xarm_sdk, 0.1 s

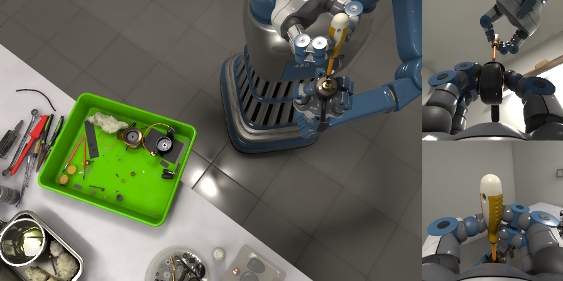R 415 -174 468, 92 39 10, 40 -88 -24, 12, tips 0 -18 107, 15 17 109, -15 16 108. L 430 -145 322, 6 -18 98, -31 -94 -15, 23, tips 0 23 115, 15 -22 117, -15 -22 117. Camera 687 -402 901, -31 4 -95, 14 99 0
right.set_servo_cartesian([415.2, -174.0, 467.8, -68.5, -74.8, -88.0])
right.set_gripper_position(88)
right.move_thumb(0.0, -17.6, 106.6)
right.move_index(15.3, 17.3, 108.8)
right.move_middle(-14.8, 16.3, 108.4)
left.set_servo_cartesian([430.4, -144.8, 322.1, -8.7, -6.6, 162.5])
left.set_gripper_position(167)
left.move_thumb(0.0, 22.9, 115.2)
left.move_index(15.2, -22.0, 116.7)
left.move_middle(-15.2, -22.4, 116.8)

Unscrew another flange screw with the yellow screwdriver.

right.set_servo_cartesian([414.7, -173.1, 467.2, -68.4, -74.8, -88.1])
right.set_gripper_position(0)
right.move_thumb(0.0, -8.5, 100.3)
right.move_index(15.1, 7.0, 101.7)
right.move_middle(-15.1, 9.0, 104.2)
left.set_servo_cartesian([430.4, -144.8, 322.6, -8.7, -6.6, 162.5])
left.set_gripper_position(54)
left.move_thumb(0.0, 6.9, 106.2)
left.move_index(7.1, -9.1, 109.7)
left.move_middle(-5.4, -10.4, 110.8)
